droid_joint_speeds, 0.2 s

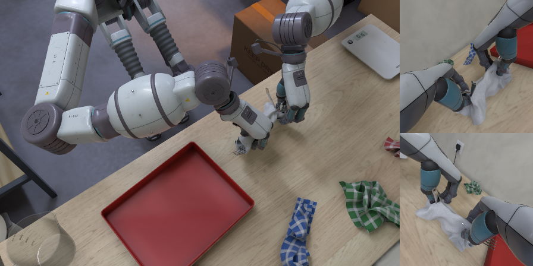R joints 111 43 -63 111 65 -80 43, 758 -71 928, -5 8 -100, 93 38 -2, 0, tips 24 50 153, 29 69 155, 6 62 154. L joints 116 42 -69 114 61 -82 58, 752 58 928, -3 -9 -100, -98 21 1, 0, tips 22 -51 152, 30 -74 154, 5 -66 154. Torso joints 280. Base. Camera 1069 -467 1790, -41 29 -87, 58 82 0

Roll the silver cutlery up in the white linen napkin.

[0.05, -0.01, 0.03, -0.02, 0.05, -0.05, -0.02, 1.00, 0.000, 0.000, 0.000, 0.000, 0.000, 0.000, 0.000, 0.000, 0.000, 0.05, -0.03, 0.04, -0.02, 0.05, -0.06, -0.01, 1.00, 0.000, 0.000, 0.000, 0.000, 0.000, 0.000, 0.000, 0.000, 0.000, 0.000, 0.000, 0.000, 0.00]
